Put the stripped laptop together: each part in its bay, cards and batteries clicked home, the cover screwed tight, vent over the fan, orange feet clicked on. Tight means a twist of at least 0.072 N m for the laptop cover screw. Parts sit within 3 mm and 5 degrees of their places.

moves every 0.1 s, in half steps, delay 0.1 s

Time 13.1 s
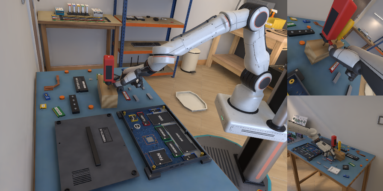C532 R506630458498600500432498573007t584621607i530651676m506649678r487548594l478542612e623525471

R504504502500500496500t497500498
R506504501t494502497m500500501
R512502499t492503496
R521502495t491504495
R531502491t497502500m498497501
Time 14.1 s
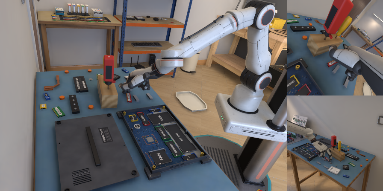C532 R515630454499600502431498573006t579621610i530651676m504646678r487548594l478542612e628522471

R509498500m503493501
R504490502m504499501
R502478501m505508500
R505464498m502512499
R510456494m498507499
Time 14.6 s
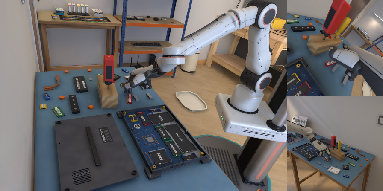C532 R516627454500600501432499573006t580621612i530651676m509646679r487548594l478542612e629521471

R512454490
R512456490
R510466494m499499500
R506482496
hold
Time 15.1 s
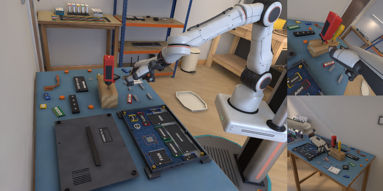C532 R519617451500600501432499573008t580621612i530651676m506650678r487548594l478542612e634519472

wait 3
Rr500499501
Rt508491509i499501499m500490500
Rt515461536i496500500m500454491r500500502l503502496
Rt491413561i493499500m501422461r500502501l500503488
Rt438381554i493501499m503428436r500506501l494507480
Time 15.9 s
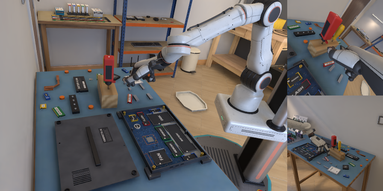C532 R519617451500600501432500573009t589610624i528648677m506634677r487549593l478543611e634519472

Rt433409530i497500500m500461445r500506501l493510476
Rt451445503i497502499m500488471r500504502l492509482
Rt481478495i499500500m501497490l497505493
Rt492489497m501499492r499501500l500503499
R503496504t494502500i499497501
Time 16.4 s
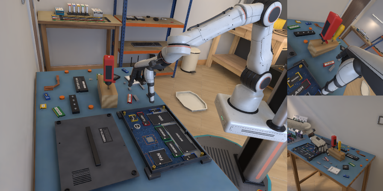C532 R519617451500600501431500573095t527488677i523647677m508562612r488556594l468554585e634519472

R501486507t497511501i499491502
R498478513t499516501i499488501l501501500
R495476522t500513500i500489500l501500500
R492480534t500510500i500490500
R489484544t500511500i500488500
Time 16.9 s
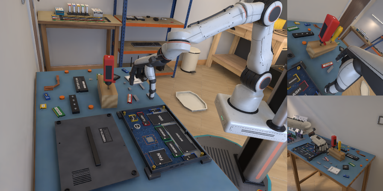C532 R518614453500600501431500573077t522500677i521635678m509562606r487557594l470556585e635518473

R487488552t500514500i500487500
R485494555i500489500
R484498557t500510500i500489500
R485500555t500509500i500488500
R487500556t500509500i500488500
